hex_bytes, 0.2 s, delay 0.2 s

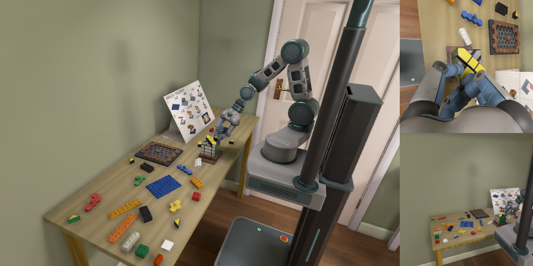R 119 584 1072, -51 84 -19, -35 1 94, 21, tips 0 -21 158, -23 0 97, 0 20 157, 14 0 131. Base. Camera 701, 2 47 88, 100 -4 0

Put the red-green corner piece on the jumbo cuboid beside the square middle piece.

80F7FD81B82680A7F5F50800800800800800800800800800800800800800800800
